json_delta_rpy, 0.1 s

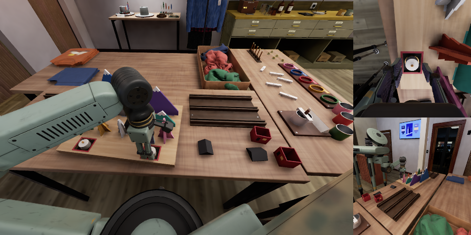R 478 -34 908, 0 0 -100, 86 -50 0, 49. Base. Camera 230 -31 1308, 63 -27 -73, -39 -92 0

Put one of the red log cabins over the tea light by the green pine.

{"arm": {"position": {"x": -0.1, "y": -1.5, "z": 21.2}}}
